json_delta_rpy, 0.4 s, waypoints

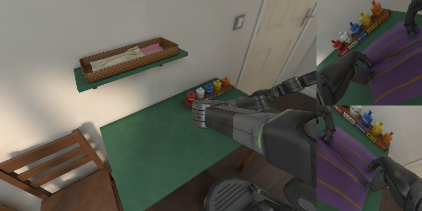R 369 -320 764, 0 5 -100, 100 5 0, 31, tips 16 23 124, 23 69 124, 6 70 124, -9 40 62, -21 39 56. L 376 -129 763, 0 -5 -100, -100 9 -1, 21, tips 16 -34 122, 23 -69 124, 6 -70 123, -9 -40 62, -21 -40 56. Base. Camera 47 490 1416, 69 -30 -66, -48 -87 -10

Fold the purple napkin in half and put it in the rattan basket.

{"right": {"position": {"x": 0.9, "y": 0.3, "z": -0.9}, "rotation": {"roll": 0.4, "pitch": 0.3, "yaw": 0.0}, "grip": 0.41, "thumb": {"thumb_x": -0.4, "thumb_y": -5.5, "thumb_z": 0.5}, "index": {"index_x": 1.2, "index_y": 4.1, "index_z": 0.8}, "middle": {"middle_x": 0.0, "middle_y": 3.4, "middle_z": 1.0}, "ring": {"ring_x": -0.9, "ring_y": -0.1, "ring_z": 1.8}, "little": {"little_x": -0.1, "little_y": 0.0, "little_z": 1.1}}, "left": {"position": {"x": 0.0, "y": 0.5, "z": -1.4}, "rotation": {"roll": 0.1, "pitch": 0.7, "yaw": 0.0}, "grip": 0.23, "thumb": {"thumb_x": -0.5, "thumb_y": 3.7, "thumb_z": 1.3}, "index": {"index_x": 0.0, "index_y": 2.2, "index_z": 0.0}, "middle": {"middle_x": 0.1, "middle_y": 2.9, "middle_z": 0.6}, "ring": {"ring_x": -0.5, "ring_y": 0.1, "ring_z": -2.6}, "little": {"little_x": 0.5, "little_y": -0.5, "little_z": -1.9}}, "base": {"forward": 0.0, "left": 0.6, "turn_left": 0.0}}
